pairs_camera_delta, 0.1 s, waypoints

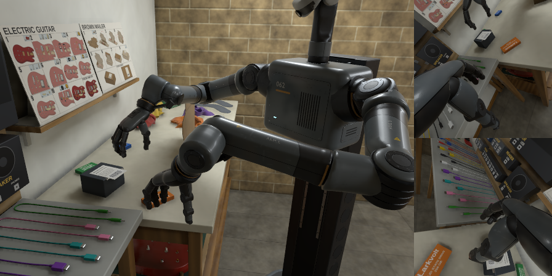R -243 37 1028, -1 94 35, -77 22 -60, 70, tips 17 5 124, 28 91 125, 6 92 124, -16 90 121. L -80 169 736, -2 93 37, 73 27 -62, 87, tips 16 5 124, 28 -98 124, 6 -98 125, -17 -98 121. Base. Camera 1465, 2 -93 -37

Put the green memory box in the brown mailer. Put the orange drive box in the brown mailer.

R: position x=-29 y=-3 z=+9 rotation rx=-0.6 ry=+4.6 rz=+2.1 grip=-7 thumb thumb_x=+0 thumb_y=-1 thumb_z=+0 index index_x=+0 index_y=-2 index_z=+0 middle middle_x=+0 middle_y=-3 middle_z=+0 ring ring_x=+0 ring_y=-1 ring_z=+0 | L: position x=-6 y=-3 z=+28 rotation rx=+0.0 ry=-1.0 rz=-0.3 grip=+5 thumb thumb_x=+0 thumb_y=+2 thumb_z=+0 index index_x=+0 index_y=-2 index_z=+0 middle middle_x=+0 middle_y=-4 middle_z=+0 ring ring_x=+0 ring_y=-3 ring_z=+0 | base forward=+1 left=+0 turn_left=+0.0
